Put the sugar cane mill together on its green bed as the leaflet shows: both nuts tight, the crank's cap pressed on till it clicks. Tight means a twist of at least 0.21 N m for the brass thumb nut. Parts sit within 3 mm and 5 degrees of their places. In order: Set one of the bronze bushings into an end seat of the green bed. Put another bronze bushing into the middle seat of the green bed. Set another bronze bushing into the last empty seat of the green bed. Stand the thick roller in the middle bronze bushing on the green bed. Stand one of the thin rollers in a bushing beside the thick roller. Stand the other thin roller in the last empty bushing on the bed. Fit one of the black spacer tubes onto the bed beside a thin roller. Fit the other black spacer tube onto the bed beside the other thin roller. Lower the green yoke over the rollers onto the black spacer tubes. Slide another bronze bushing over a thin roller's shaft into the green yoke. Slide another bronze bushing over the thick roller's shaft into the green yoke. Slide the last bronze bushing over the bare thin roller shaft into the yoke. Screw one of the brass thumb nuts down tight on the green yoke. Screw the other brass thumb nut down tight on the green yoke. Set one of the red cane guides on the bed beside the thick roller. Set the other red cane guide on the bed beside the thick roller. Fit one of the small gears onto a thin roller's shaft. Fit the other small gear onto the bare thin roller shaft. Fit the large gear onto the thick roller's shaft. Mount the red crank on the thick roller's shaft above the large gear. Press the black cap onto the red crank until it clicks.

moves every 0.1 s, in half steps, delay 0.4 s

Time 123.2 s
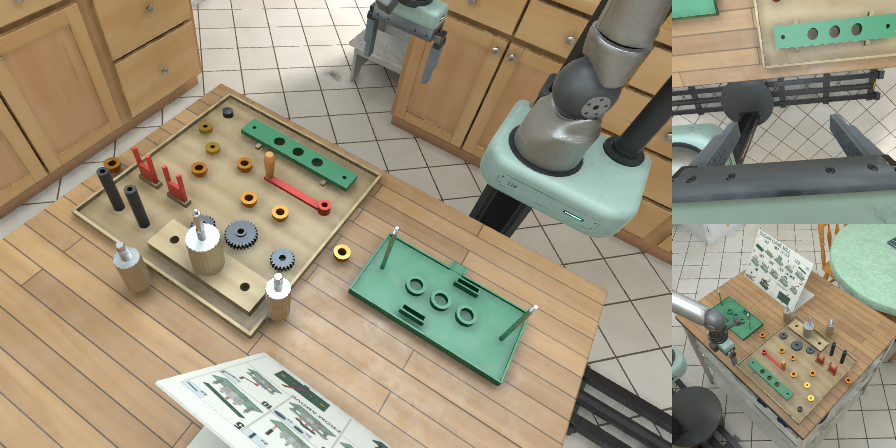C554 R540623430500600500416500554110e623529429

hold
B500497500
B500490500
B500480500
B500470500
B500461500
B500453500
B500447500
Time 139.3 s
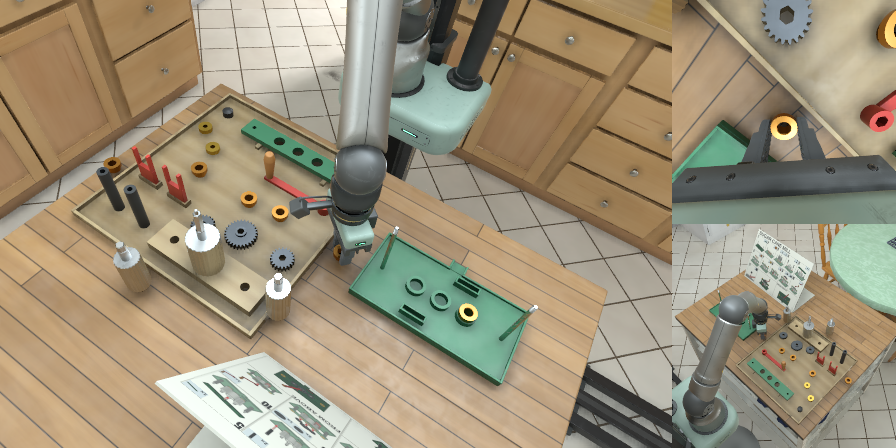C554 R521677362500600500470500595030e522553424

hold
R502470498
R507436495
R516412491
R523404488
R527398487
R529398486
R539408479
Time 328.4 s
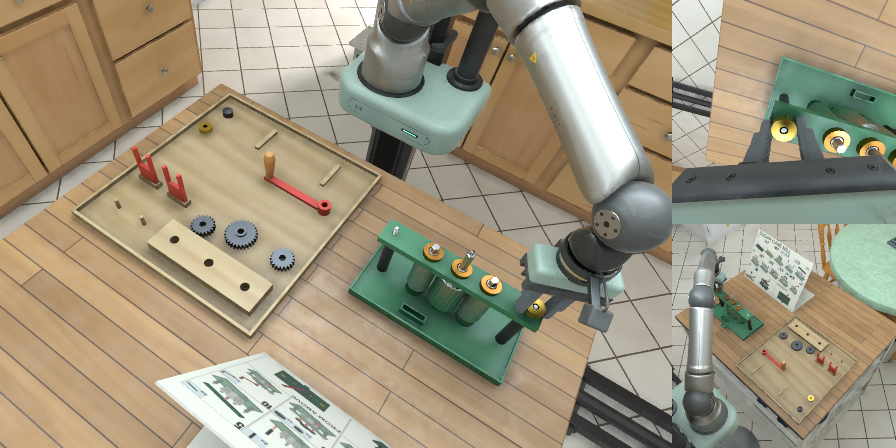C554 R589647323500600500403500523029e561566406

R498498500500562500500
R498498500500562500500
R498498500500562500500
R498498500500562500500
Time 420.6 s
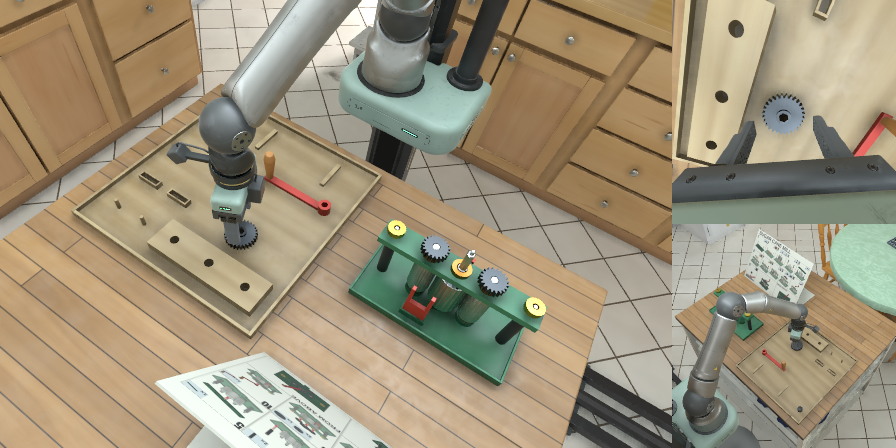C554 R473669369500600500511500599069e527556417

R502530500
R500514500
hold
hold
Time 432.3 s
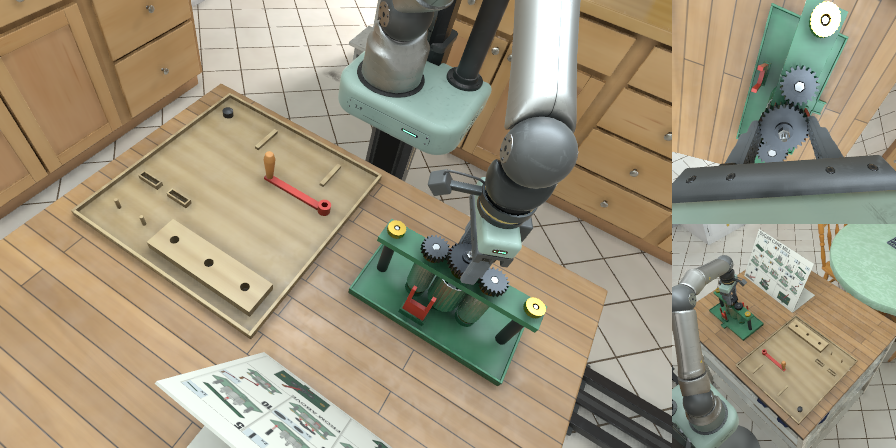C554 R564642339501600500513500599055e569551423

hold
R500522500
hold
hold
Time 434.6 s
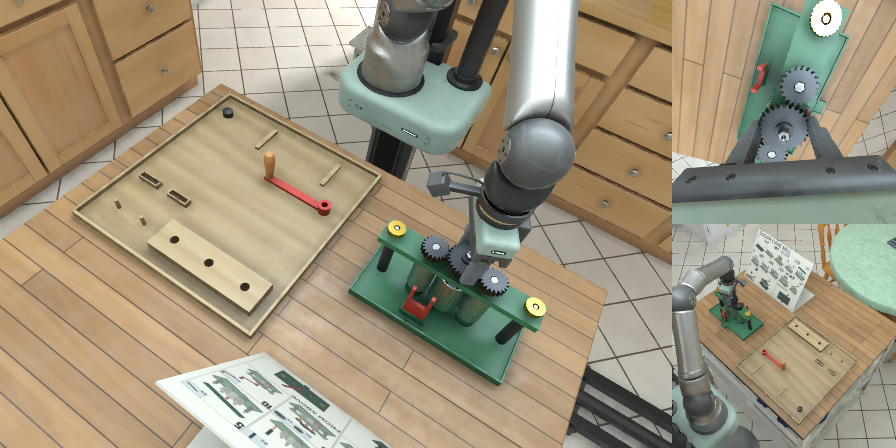C554 R564642339501600500513500599055e569551423

hold
R496506497
R496506499
R496506501
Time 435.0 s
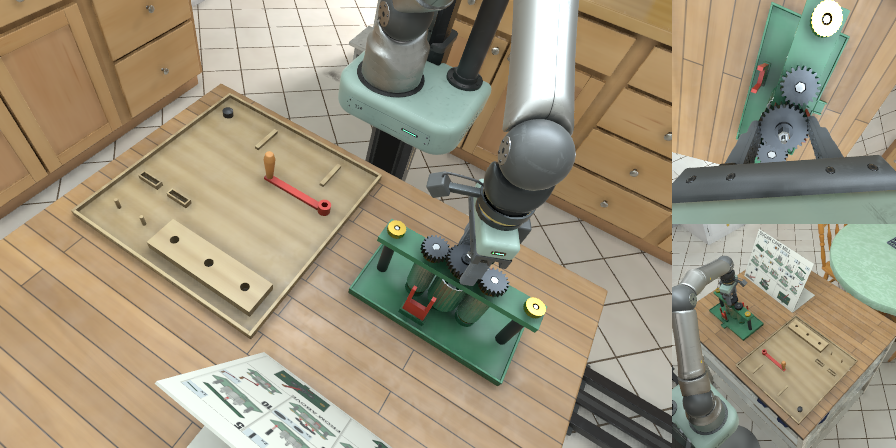C554 R564642339501600500513500599055e569551423

R498506502500502502500
R495506503
R495506505
R497506505
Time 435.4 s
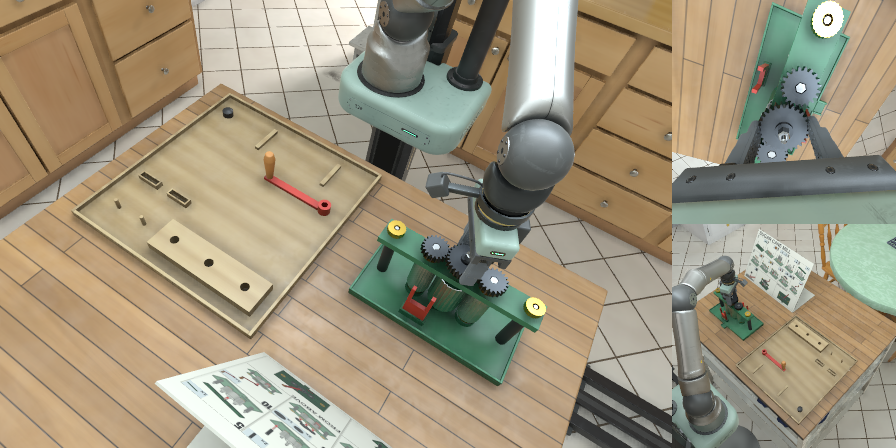C554 R564642338501600500513500599055e569551423

hold
R497506505
hold
R500502502
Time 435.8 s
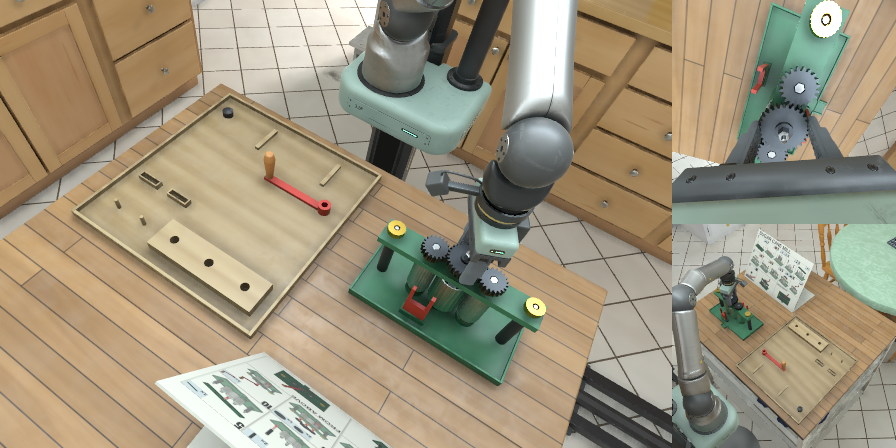C554 R564642339501600499514501599055e569551423

R500504500
R500506500500498500500
R498506502
R498506502500500502500
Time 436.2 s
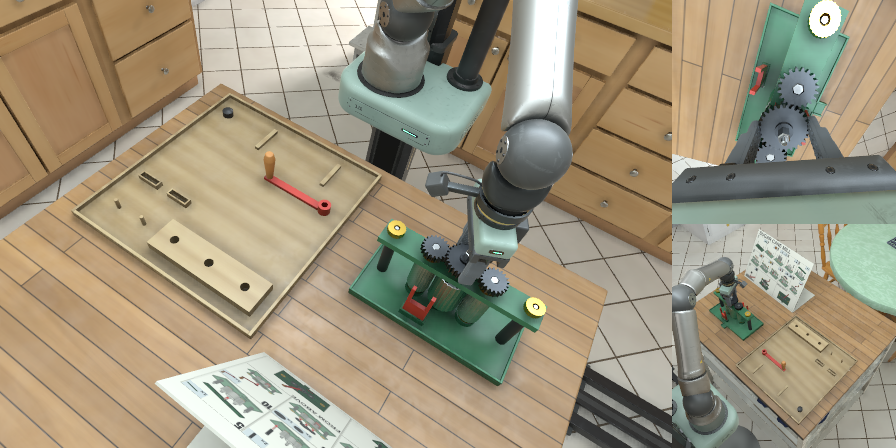C554 R564643339501600500514500599055e569551423

R498506500500500502500
R500508500
R500508500500500502500
R500510500
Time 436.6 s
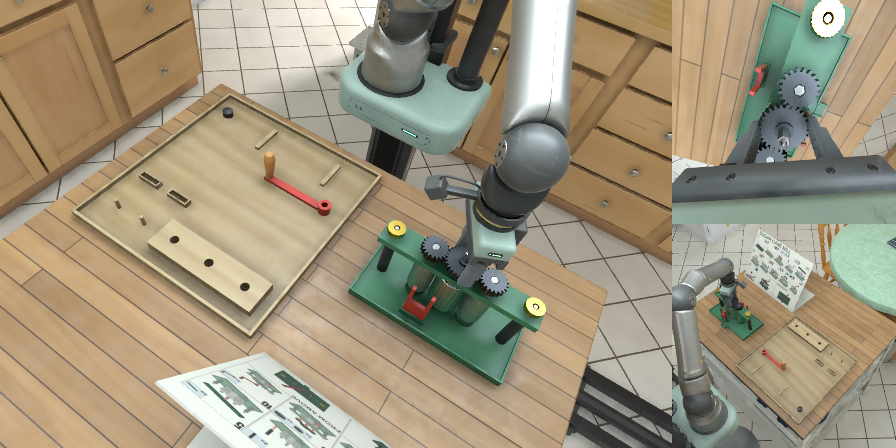C554 R564644339501600499513501599055e569551423

R498510502
hold
R500508502502498502500
hold
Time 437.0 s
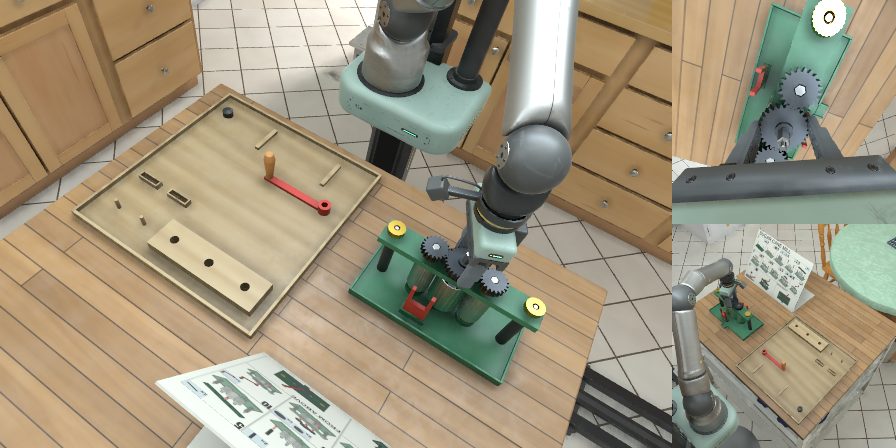C554 R564645339499600499513501599055e570551423

hold
R500498500500500500500
hold
hold
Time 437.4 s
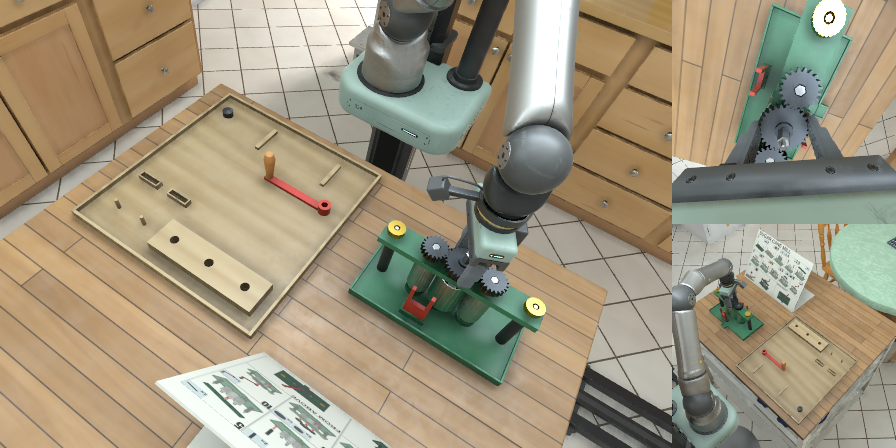C554 R564645339498600499512501599055e570551423

hold
hold
R500500500500500500511
hold
hold
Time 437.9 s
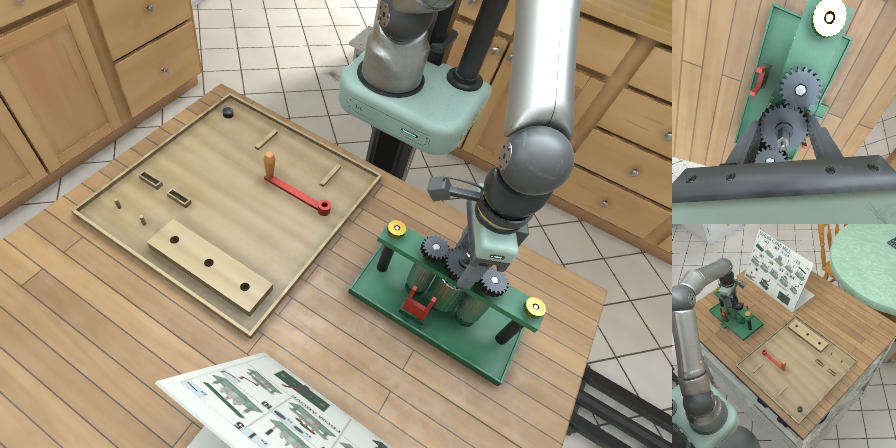C554 R564645339498600499512501599055e570552423

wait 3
R498468502
R492440509500496500500
R467444530500480500500
R440466553500462500500
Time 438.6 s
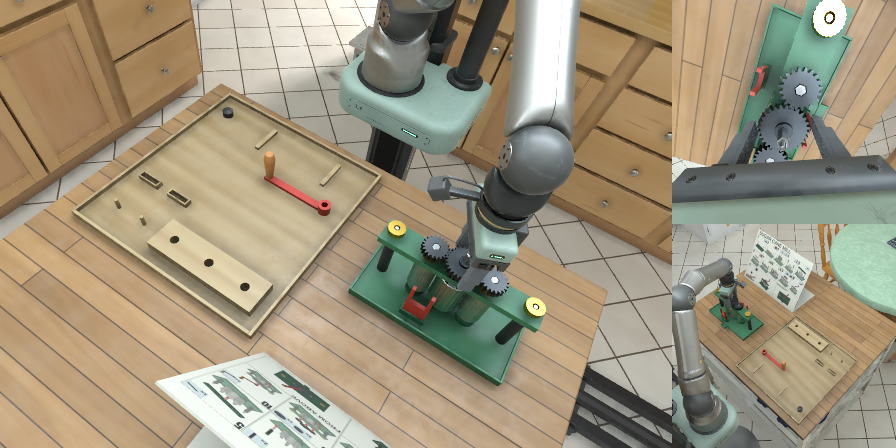C554 R564645339498600499512501599066e570552423

R425484569500454498500
R420496574502452498500
R418500573502450500500
R420500574502450500500
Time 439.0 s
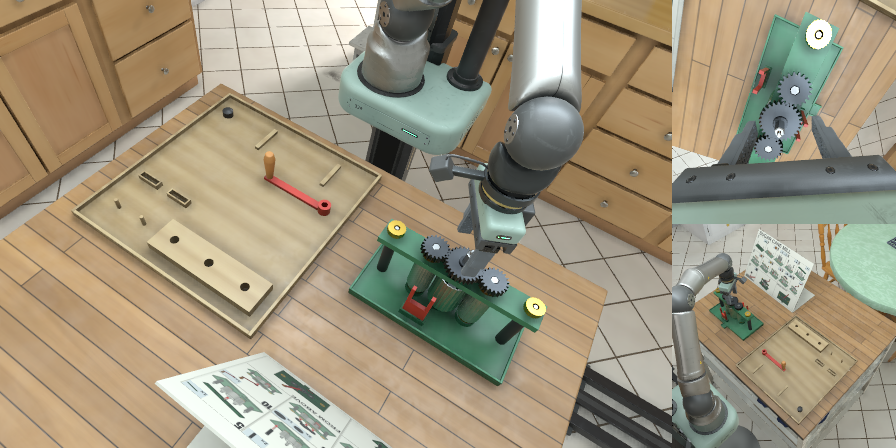C554 R561636342498600499506501600066e567547427

R422506574500450500500
R423518570500450500500
R432544562502458500500
R440570553502464500500
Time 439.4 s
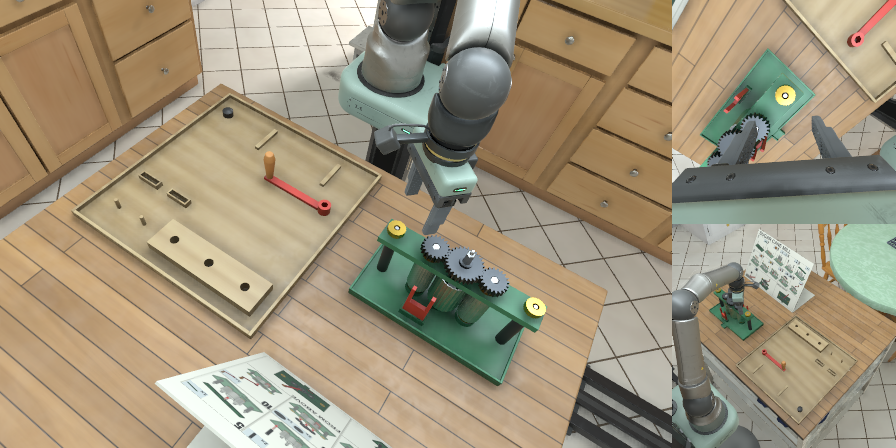C554 R544634357499600499469501595066e557538440

R445582548502468500500
R450584547502470500500
R455582542500470500500
R458576536500474500500
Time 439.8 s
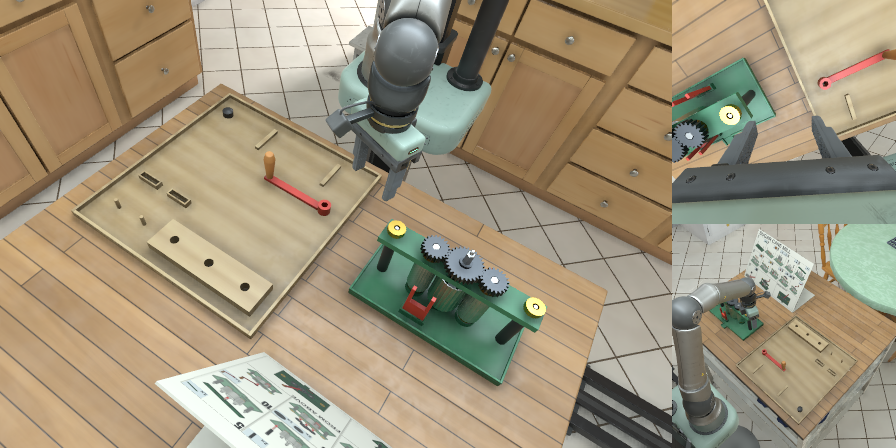C554 R527639373500600499437501578066e550534448

R470562527500482500500
R485548515
R494528507500498502500
hold
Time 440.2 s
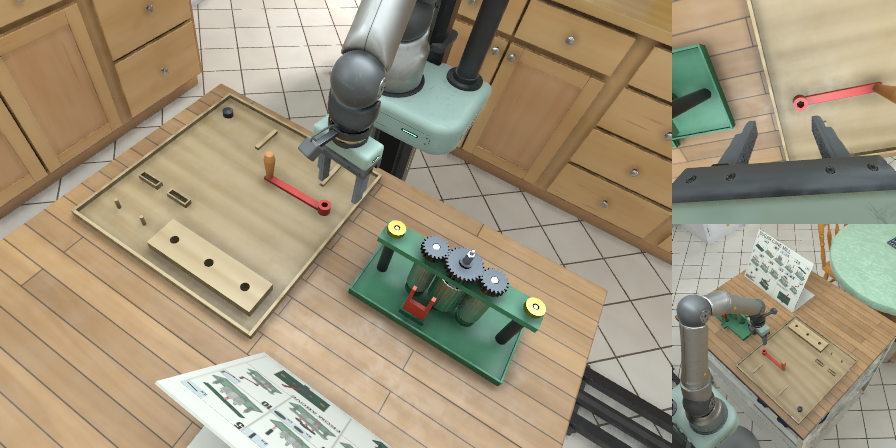C554 R516657383500600500420500561066e544537443

R500500500
hold
hold
hold
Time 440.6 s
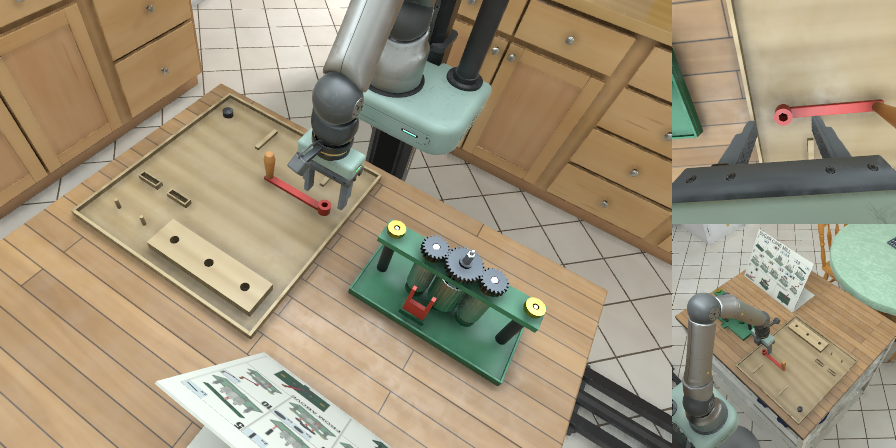C554 R512668387500600500416500554066e540539437

R502522500500500500471
R502542498
R500540498
R500526500e500512480
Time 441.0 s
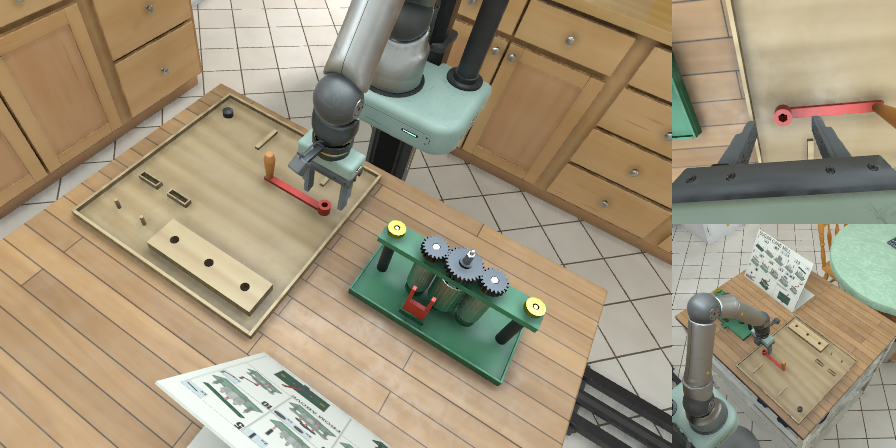C554 R512668387500600500416500554066e541540437

R500512502
hold
hold
hold
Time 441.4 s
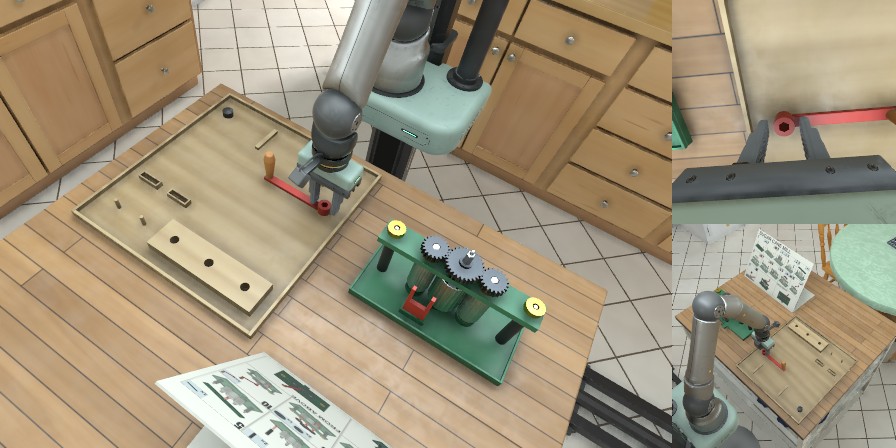C554 R512675387500600500416500554037e539542433

R500500500500500500463
R500500500
hold
hold
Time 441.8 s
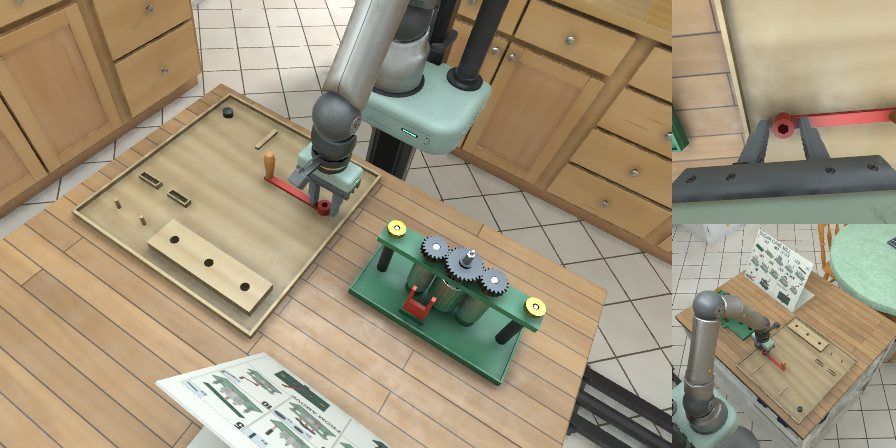C554 R512676387500600500416500554037e539543431

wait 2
R507472493500496500500
R518442483500490500500
R532424472502482500500
R545420460502476500500
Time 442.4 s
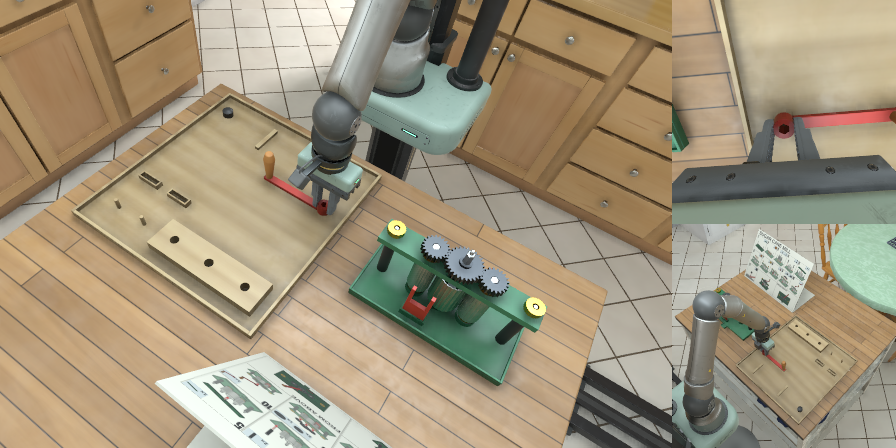C554 R512676387500600500416500554023e539543431

R551420451500472500500
R553420451500470500500
R553420451500470500500
R553420451500472500500
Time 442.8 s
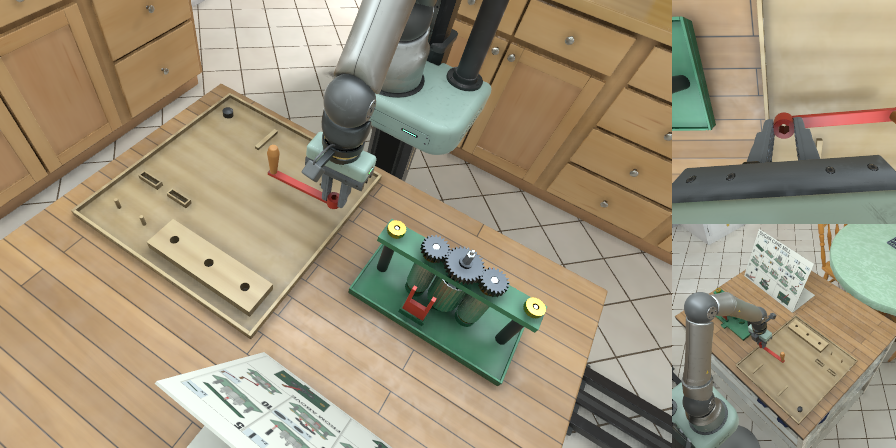C554 R517663382500600500411500545023e543539437

R553420449500472502500
R553422449500472502500
R555426450500470500500
R557436448500468500500
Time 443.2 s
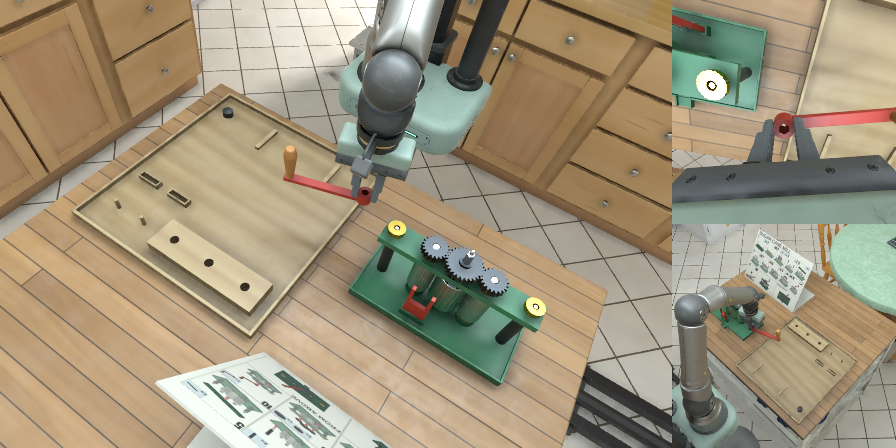C554 R529645372501600500403501524023e547536444

R560460443500466500500
R565482442500464500500
R565496440500464500500
R565500440500464502500
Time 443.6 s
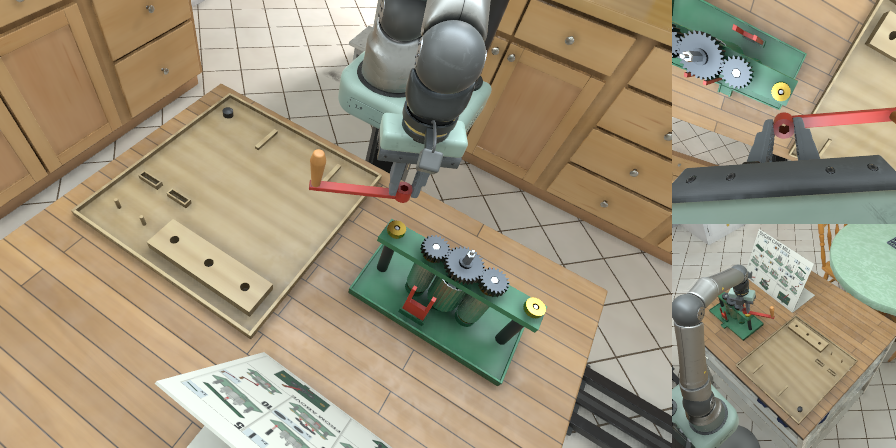C554 R541629360500600500400500501023e550536444

R560508445498466502500
R550516453498472500500
R530522471498484500500e518520471
R510528490
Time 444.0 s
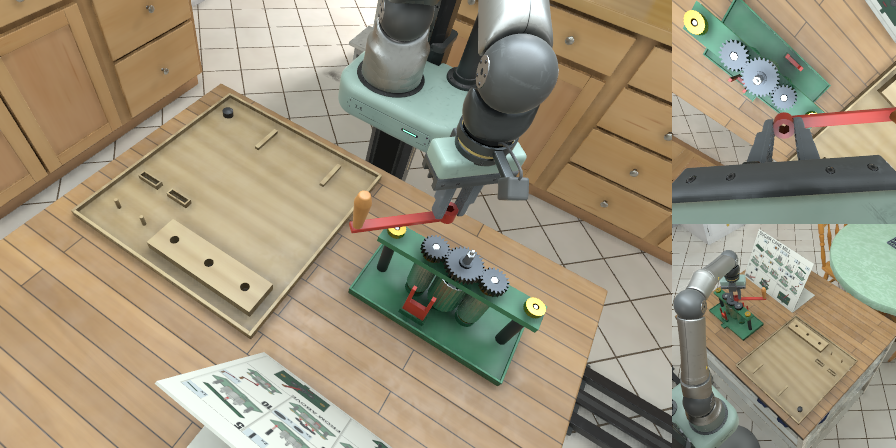C554 R555625347501600500403501474023e552540435

R502518498
hold
hold
R500498502500500502500
